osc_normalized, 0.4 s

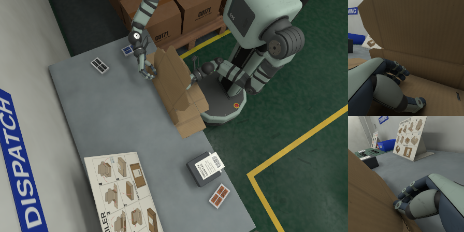R 531 -35 75, -51 70 -50, 81 58 0, 6, tips 18 32 103, 18 51 106, 4 51 105, -10 52 102. L 451 33 20, 79 -45 -41, -58 -75 -30, 51, tips 15 -8 105, 18 -71 105, 4 -72 105, -11 -73 103. Base. Camera 691 458 977, -16 -26 -95, -89 45 3

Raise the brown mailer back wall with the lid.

[-0.127, -0.003, -0.106, -0.078, -0.045, -0.002, 0.56, -0.030, -0.021, 0.005, 0.000, 0.000, 0.000, 0.000, 0.000, 0.000, 0.000, 0.000, 0.000, -0.001, 0.002, 0.000, 0.000, 0.000, 0.000, -0.49, -0.009, 0.004, -0.004, 0.000, 0.000, 0.000, 0.000, 0.000, 0.000, 0.000, 0.000, 0.000, 0.000, 0.000, 0.000]
